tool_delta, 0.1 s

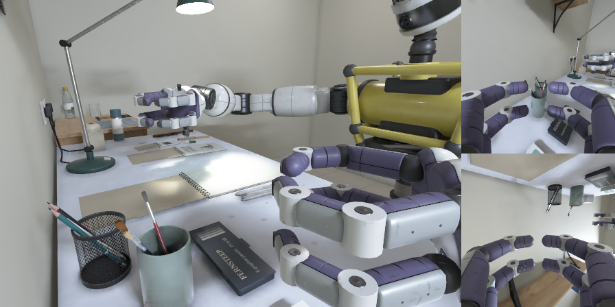R -216 97 712, -32 5 -95, 95 0 -32, 16, tips 29 -21 210, 29 21 210, -29 21 211, -29 -21 210. L 50 137 272, -95 5 32, 32 0 95, 41, tips 30 33 211, 29 -34 211, -29 -34 210, -29 34 210. Camera 1082, 0 28 96, 100 1 0

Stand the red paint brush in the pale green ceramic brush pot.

done
